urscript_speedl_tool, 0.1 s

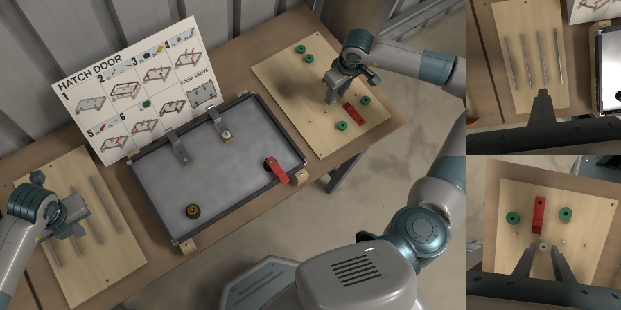R 322 1144 657, 0 100 0, -83 0 -56, 38. L -384 1032 207, 0 100 0, 85 0 53, 0. Base. Camera 1169, 0 93 37, 100 0 0

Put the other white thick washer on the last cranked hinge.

speedl(in_tool([0.002, 0.002, 0.022, 0.00, 0.00, 0.00]), a=5) # right
rq_move(179) # right
speedl(in_tool([0.000, 0.000, 0.000, 0.00, 0.00, 0.00]), a=5) # left
rq_move(255) # left
set_base([0.000, 0.000, 0.00])
